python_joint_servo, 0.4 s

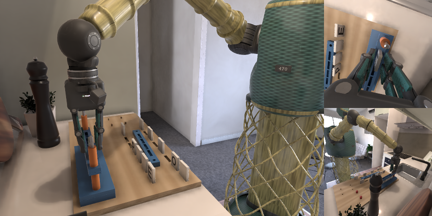R joints 119 12 16 64 -24 -59 -51, 957 -255 146, 0 0 -100, 88 -48 0, 23. Torso joints 730. Base. Camera 1230 186 381, -74 -60 -30, -63 78 0
arm.servo_j([2.081, 0.208, 0.285, 1.117, -0.413, -1.026, -0.888])
arm.gripper.move(0.023)
torso.move(0.730)
base.move(0.000, 0.000, 0.000)

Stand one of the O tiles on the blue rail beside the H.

arm.servo_j([2.098, 0.209, 0.285, 1.122, -0.411, -1.038, -0.889])
